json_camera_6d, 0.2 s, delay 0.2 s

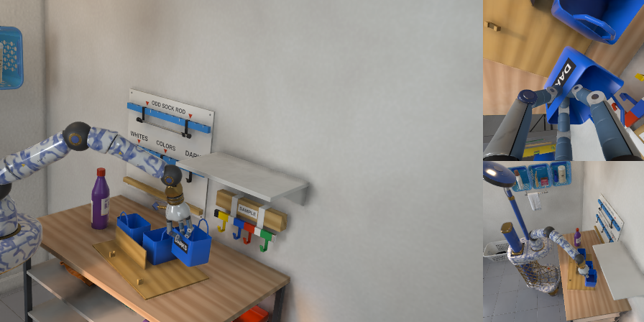R -214 273 1712, 10 89 44, 80 -34 50, 0, tips 0 -10 146, 6 5 146, -6 4 146. Base. Camera 1759, 11 -95 -30
{"arm": {"position": [-0.214, 0.273, 1.712], "rotation": [-0.598, -0.304, 0.742, 0.796, -0.335, 0.505], "gripper": 0.000, "thumb": [0.000, -0.010, 0.146], "index": [0.006, 0.005, 0.146], "middle": [-0.006, 0.004, 0.146]}, "base": [0.000, 0.000, 0.000]}

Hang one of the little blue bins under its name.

{"arm": {"position": [-0.230, 0.194, 1.679], "rotation": [-0.587, -0.307, 0.749, 0.803, -0.336, 0.491], "gripper": 0.000, "thumb": [0.000, 0.002, 0.140], "index": [-0.008, -0.005, 0.135], "middle": [0.009, -0.005, 0.135]}, "base": [0.000, 0.000, 0.000]}
